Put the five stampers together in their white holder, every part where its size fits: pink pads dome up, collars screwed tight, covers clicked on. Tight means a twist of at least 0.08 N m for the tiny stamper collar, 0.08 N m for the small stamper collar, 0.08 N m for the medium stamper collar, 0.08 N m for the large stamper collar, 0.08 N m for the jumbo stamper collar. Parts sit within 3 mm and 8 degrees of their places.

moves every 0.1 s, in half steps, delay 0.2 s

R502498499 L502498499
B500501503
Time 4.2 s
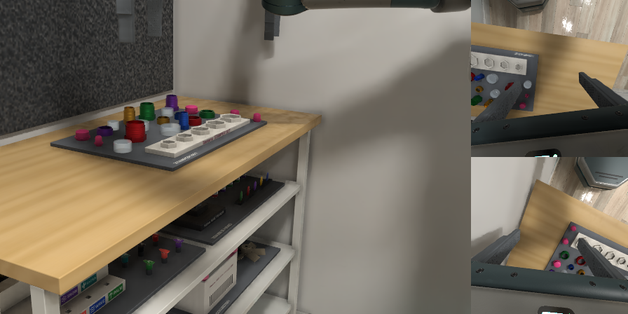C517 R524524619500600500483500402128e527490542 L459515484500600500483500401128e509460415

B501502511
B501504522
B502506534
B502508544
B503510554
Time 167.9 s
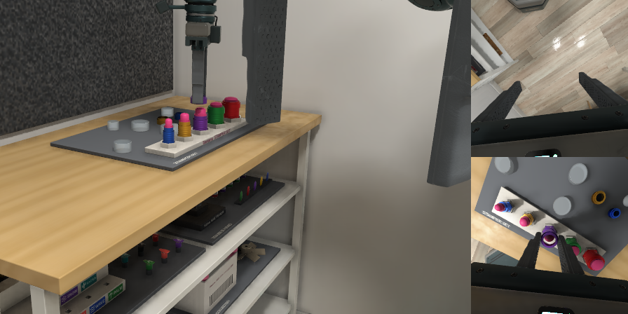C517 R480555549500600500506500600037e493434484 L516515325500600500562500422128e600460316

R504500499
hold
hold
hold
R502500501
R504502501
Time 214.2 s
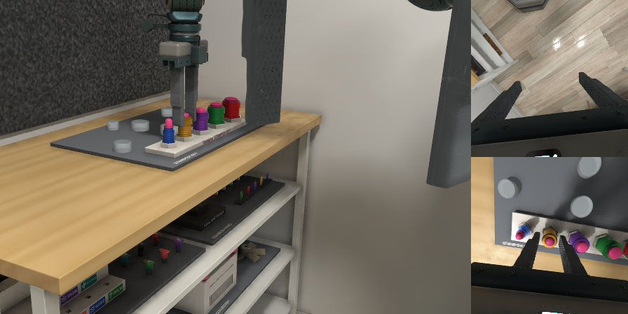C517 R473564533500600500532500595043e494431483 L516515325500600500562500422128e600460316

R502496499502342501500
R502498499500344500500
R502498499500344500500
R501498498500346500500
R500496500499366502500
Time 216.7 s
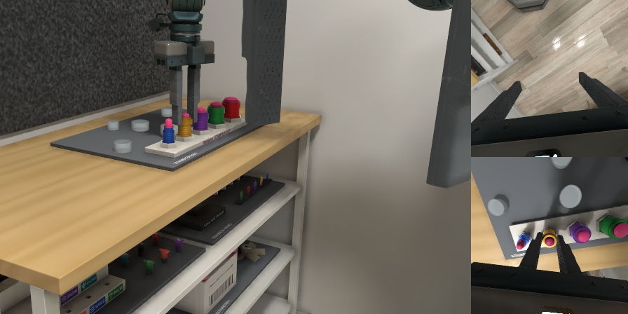C517 R473564533500600500571500571031e493434479 L516515325500600500562500422128e600460316

R502498499500662500500
R502498501500662500500
R502498501500662500500
R502498501500662500500e494540469
R502498501500664500500
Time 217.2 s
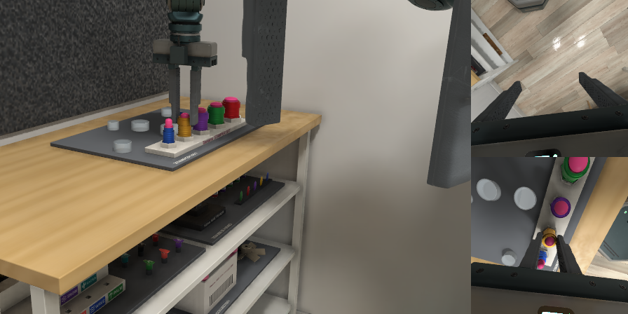C517 R473564533500600500592500461031e491443469 L516515325500600500562500422128e600460316

R502498501499664502500
R502498501499664502500e496532476
R502498501500662500500
R502498501500662500500
R502498501500662500500e498526483
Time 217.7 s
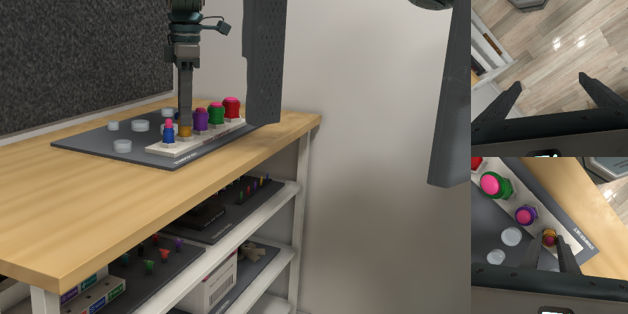C517 R473564533500600500508500400031e490450464 L516515325500600500562500422128e600460316

R502498501500660500500
R502498501500640500500
R502498501500612500500
R502498499500572500500
hold
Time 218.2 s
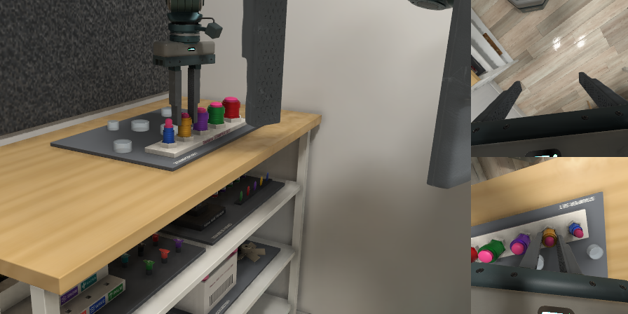C517 R473564533500600500419500441031e490455461 L516515325500600500562500422128e600460316

hold
hold
hold
hold
R502498501499500502514
R502498501499500502512
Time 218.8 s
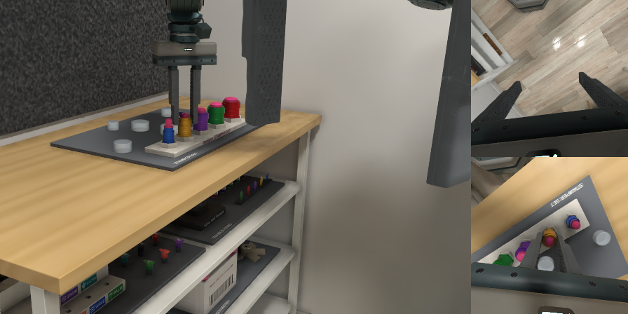C517 R473564533500600500408500462031e490456460 L516515325500600500562500422128e600460316

hold
hold
R504498499500498500500
R504498499500482500500
R504498499500458500500
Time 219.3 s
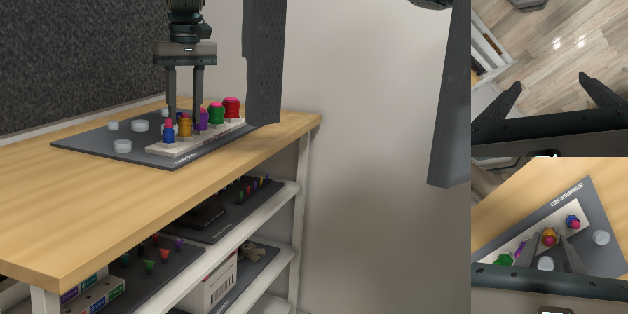C517 R473564533499600500408499462043e490456460 L516515325500600500562500422128e600460316

R502496501500418500500e501490504
R502496501500384500500
R502496501500360500500e502480509
R502498501500348500500
R502498501502344501500e503476511
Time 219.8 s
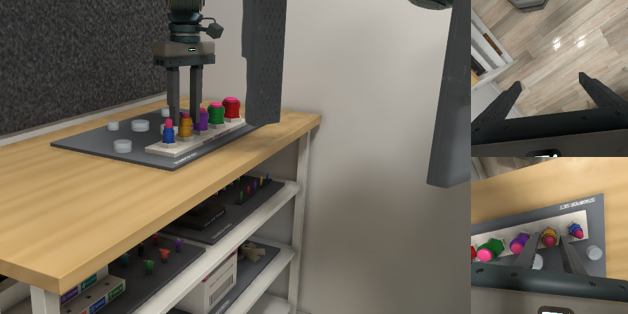C517 R473564533500600500432500427043e490455461 L516515325500600500562500422128e600460316

R502498499502342501500
R502496499500342500500
R504496499500342500500
R504496501500342500500e504470522
R502498501499342502500
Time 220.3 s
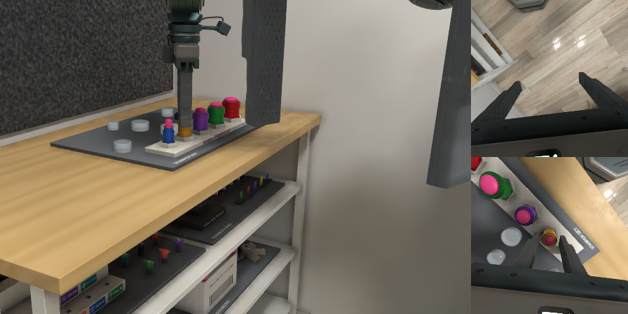C517 R473564533500600500529500404043e490450464 L516515325500600500562500422128e600460316

R502498501499342502500
R502498501499342502500
R502498499502342501500e508466525
R502496499502342501500
R502496499502342501500
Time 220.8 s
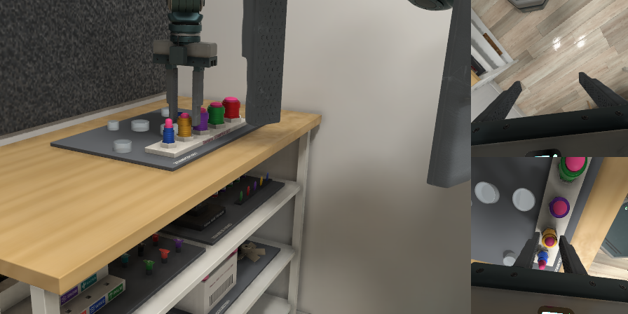C517 R473564533500600499597500477043e491444469 L516515325500600500562500422128e600460316

R502496499500342500500
R502496501499342502500
R502498501499342502500e512456555
R502498501499342502500
R502498499500342500500
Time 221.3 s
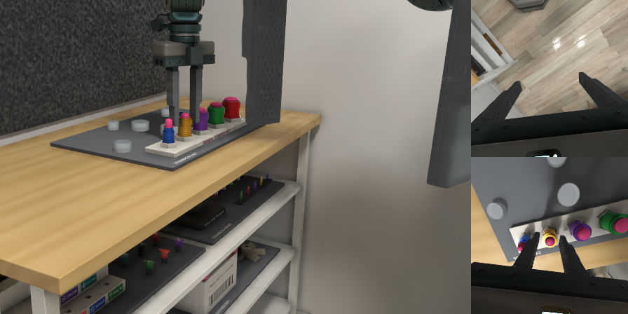C517 R473564533500600500568500573043e493436476 L516515325500600500562500422128e600460316

R502496499500342500500
R502496499500342500500
R502496501499344502500
R502498501499342502500
R502498501499342502500
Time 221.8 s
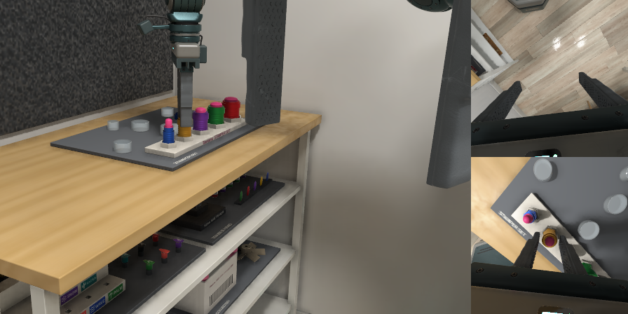C517 R473564533500600500470500595043e496427489 L516515325500600500562500422128e600460316

R502498499500346500500
R501496498502366501500
R501496498502394501483
R501496498499432502500
R502498501500464500500
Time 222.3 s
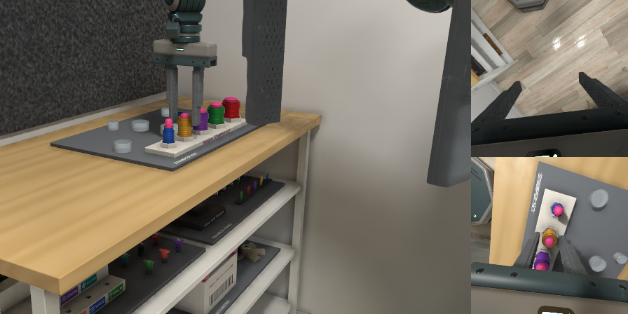C517 R473564533500600500404500526042e501421506 L516515325500600500562500422128e600460316

R502498501
R502498501500502500500
R502498501500546500500
R502498501500594500500
R504498501500632500500
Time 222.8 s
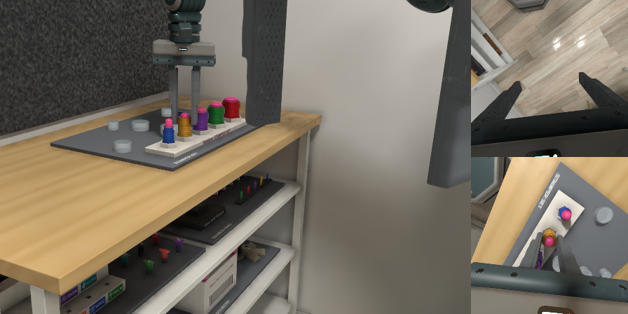C517 R473564533500600500400500506031e502420509 L516515325500600500562500422128e600460316

R502498499500650500500e473528416
R502498499500656500500
R502498499502658501500
R502498499500658500500
R502498499500660500500
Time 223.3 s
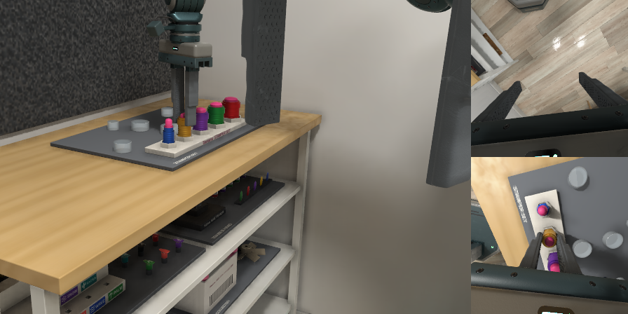C517 R473564533500600499440501580031e499422499 L516515325500600500562500422128e600460316

R502498499500660500500
R502498499500660500500
R502498499500658500500
R502498499500658500500
R502498499500660500500
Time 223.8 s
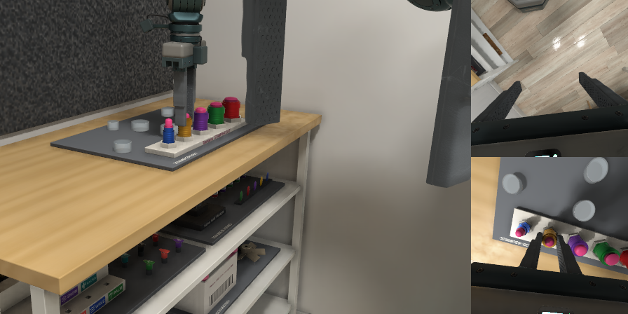C517 R473564533500600500542500591031e494431483 L516515325500600500562500422128e600460316

R502498499500660500500e489548447
R502498499498660499500
R502498499498660499500
R502498499498660499500
R502498499500660500500e493542465
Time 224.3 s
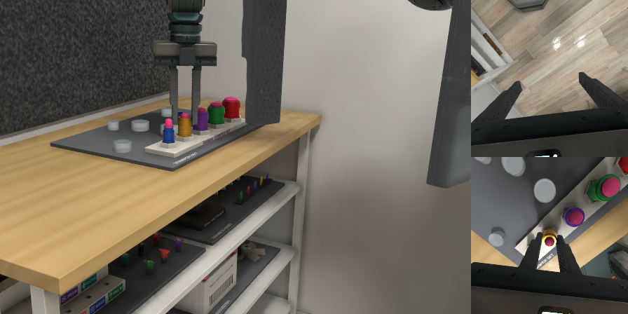C517 R473564533500600500600500508031e492441472 L516515325500600500562500422128e600460316

R502498499500660500500
R502498499500660500500
R502498501500660500500
R502498501500660500500e497530481
R502498501500660500500
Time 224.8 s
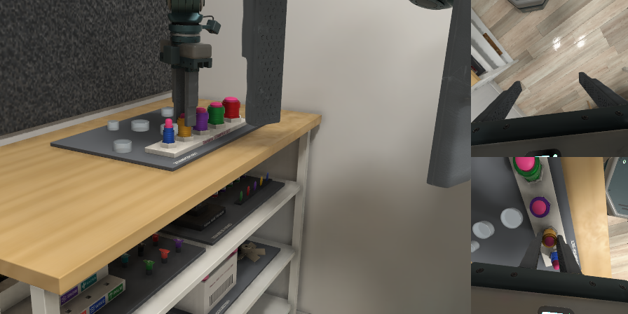C517 R473564533500600500555500417031e490448465 L516515325500600500562500422128e600460316

R502498501499656502500
R502498501499636502500
R502498501499610502500
R502498501500572500500
hold
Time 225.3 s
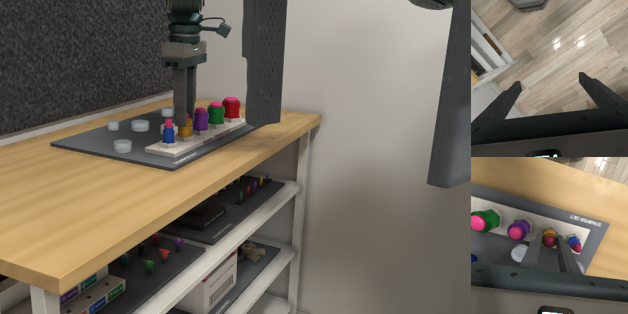C517 R473564533500600500467500406031e490453462 L516515325500600500562500422128e600460316

hold
hold
hold
hold
R502498499499502502514
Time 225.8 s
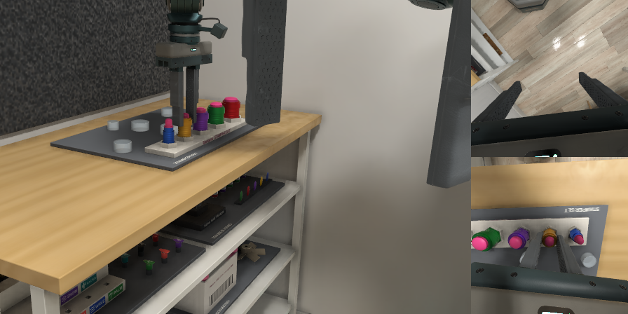C517 R473564533500600500440500420032e490455461 L516515325500600500562500422128e600460316

hold
hold
R502498501500502500500
R502494501
R502484501
R502470501
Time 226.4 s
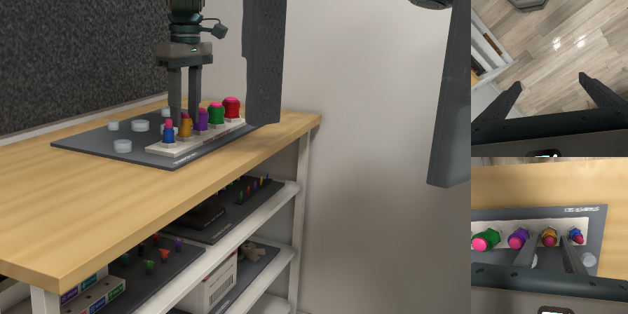C517 R473564533500600500439500421046e490455461 L516515325500600500562500422128e600460316

R504448499e513468491
R503432505e515456498
R499438529500504500500
R494456562500510500500
R489478603500516500500
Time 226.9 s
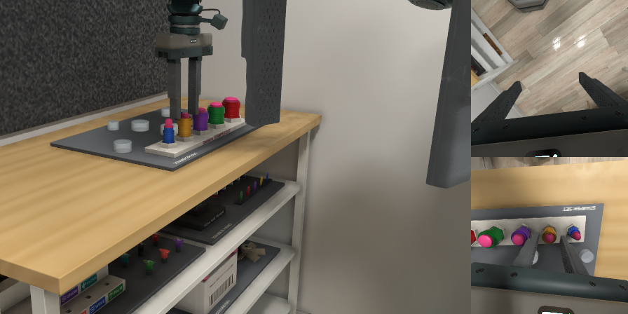C517 R473558533500600500439500421046e491451461 L516515325500600500562500422128e600460316

R481494632500520500500
R480506654500524500500
R479514662500526500500
R481520665500526500500e474546650
R481526663501526502497
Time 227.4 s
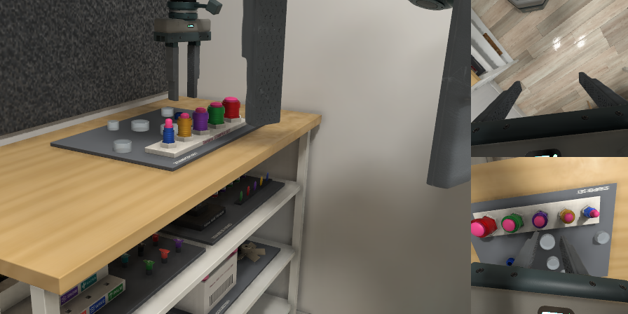C517 R470553551500600500431500427046e487451476 L516515325500600500562500422128e600460316

R481536656501524502500
R482544644501522502500
R485554616501518502500
R489558586501514502500
R494552552
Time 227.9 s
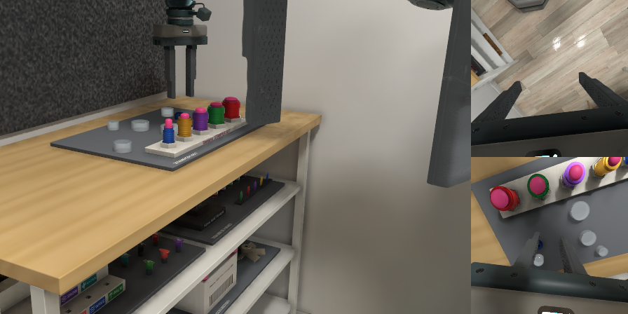C517 R466559582501600499420500440043e483461505 L516515325500600500562500422128e600460316

R497540526
R500524508
hold
hold
hold
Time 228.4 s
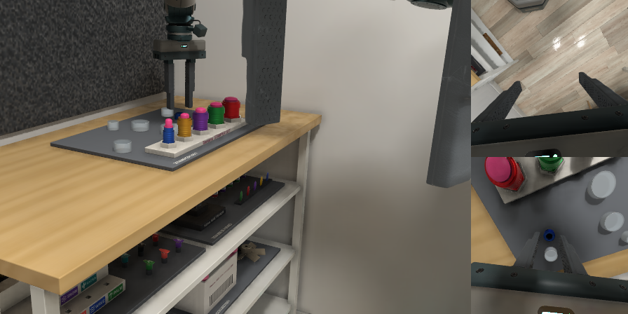C517 R464569593500600500417500445043e484470517 L516515325500600500562500422128e600460316

hold
R502504501
R502510501
R502520501
R504524501
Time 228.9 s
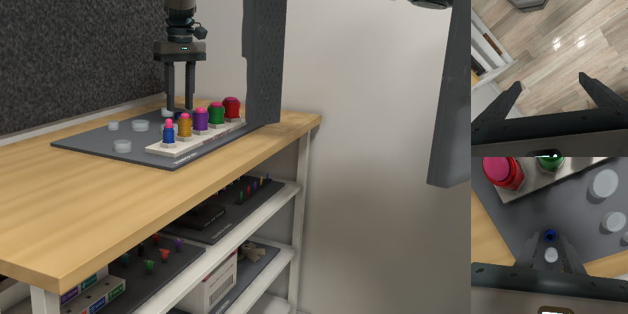C517 R464570593500600500417500445043e484470517 L516515325500600500562500422128e600460316

R504524499
R502520499
hold
hold
hold
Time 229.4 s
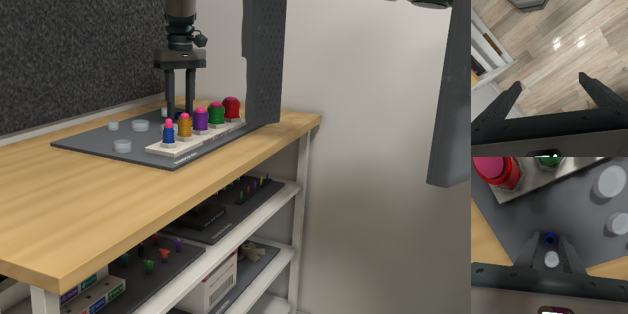C517 R465575593500600500417500445043e483473518 L516515325500600500562500422128e600460316

R502498501500500500460
R502498501500500500460
R502498501500500500472
hold
hold
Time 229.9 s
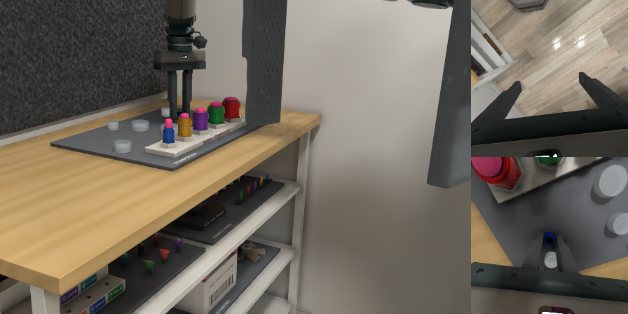C517 R464575593500600500417500445026e483473518 L516515325500600500562500422128e600460316

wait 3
R502482499
R503466495500494500500
R504436478500470500500
R505414460500440500500
R505408435500402500500e502418432
R506414417500374500500e506408423
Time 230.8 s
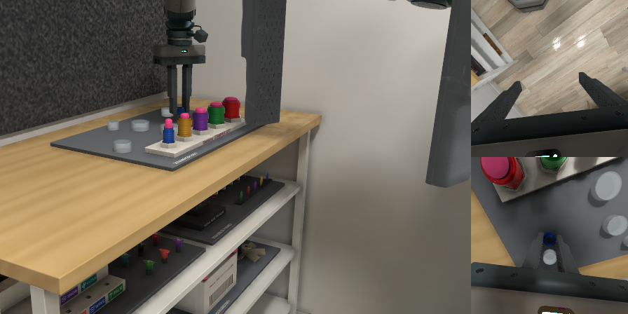C517 R464570592500600500421500439026e483471517 L516515325500600500562500422128e600460316

R505428404500356500500e511408420
R506442400501348498500e515412421
R506454400501344498500
R506464400501342498500
R507470398500342500500
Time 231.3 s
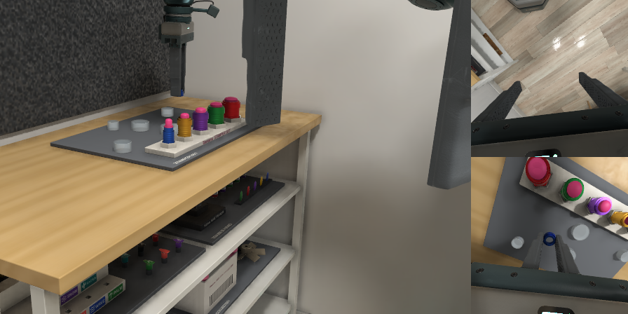C517 R465556576499600500494500400026e485453503 L516515325500600500562500422128e600460316

R505476396500342500500e533420445
R505480396500342500500
R505484398500342500500
R507486398500342500500
R507490398500342500500e541428478
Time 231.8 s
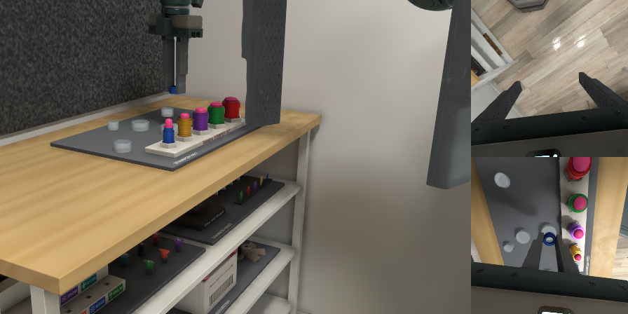C517 R465551556500600500584500445026e490437492 L516515325500600500562500422128e600460316

R505494398500342500500e543430487
R505496398500342500500e543434495
R505500398500342500500e539444502
R505506398500344500500e533452507
R503514404500352500500
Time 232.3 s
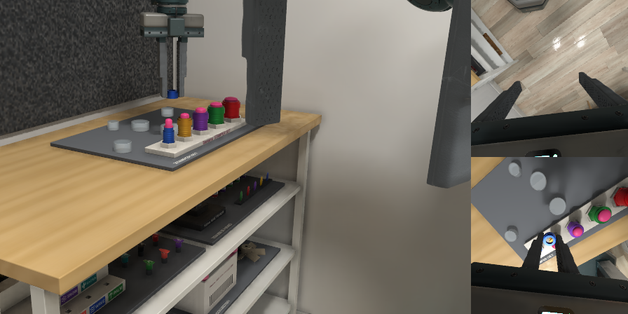C517 R466550537500600500589500545026e499423488 L516515325500600500562500422128e600460316

R502522414500368500500
R502526438498404501500
R504526462498444501500
R503520482498474501500
hold
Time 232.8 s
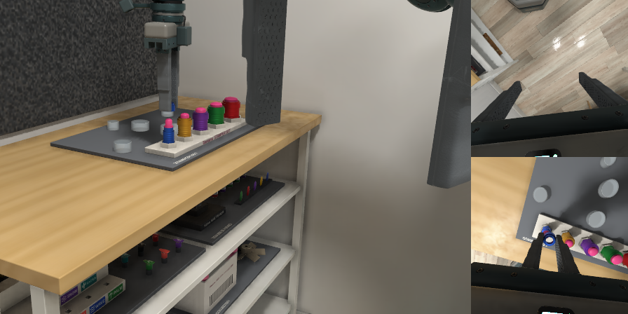C517 R466554520500600501522499598026e504416490 L516515325500600500562500422128e600460316

hold
hold
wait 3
R504500501
R504502501
R504506501
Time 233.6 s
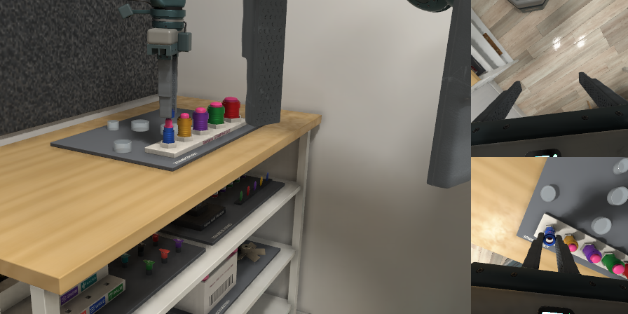C517 R466556519500600500515500599026e503416492 L516515325500600500562500422128e600460316

R504510501
R504512499
R504512499
R504510499
R502510501
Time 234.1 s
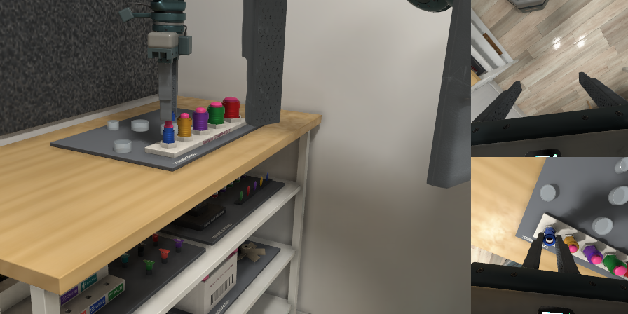C517 R466558519500600500515500599026e502417493 L516515325500600500562500422128e600460316

R502510501
R502512501
R502512499
R502510499
R502506499
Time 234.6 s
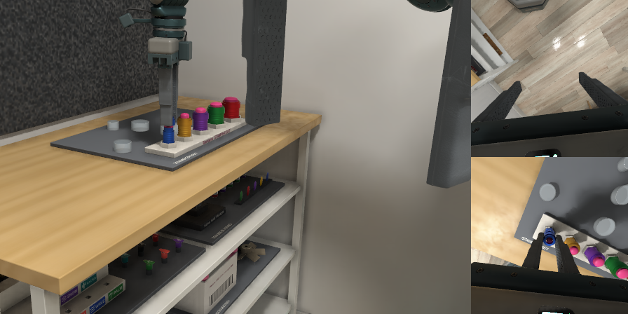C517 R466561519500600500515500599026e501419494 L516515325500600500562500422128e600460316

hold
hold
hold
R502500501500520500500
R502502501500544500500
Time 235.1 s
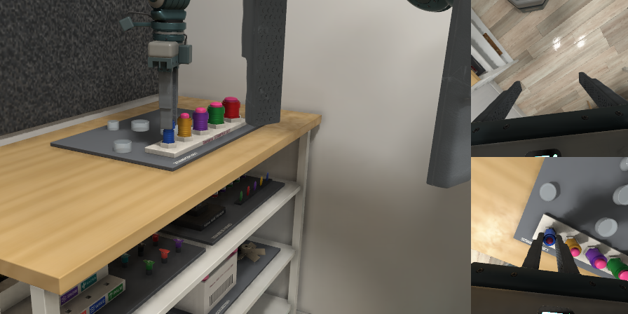C517 R466562519500600500515500599026e500420495 L516515325500600500562500422128e600460316

R502502501500580500500
R504502501500612500500
R504500501500634500500
R504500501502646501500
R502500501501648498500
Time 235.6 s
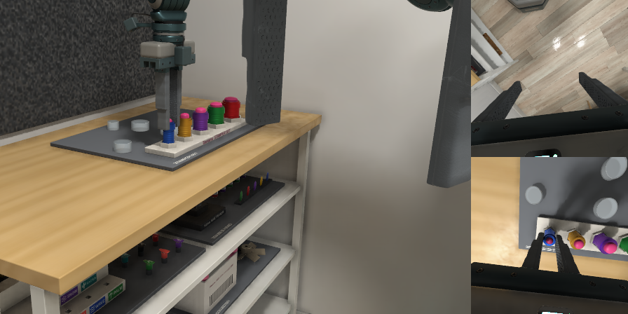C517 R467563519500600499554501584026e499422490 L516515325500600500562500422128e600460316

R502500501501650498500
R502500501501650498500e486556411
R504500501502650499500
R504500501502650499500
R504500501502650499500e491556431
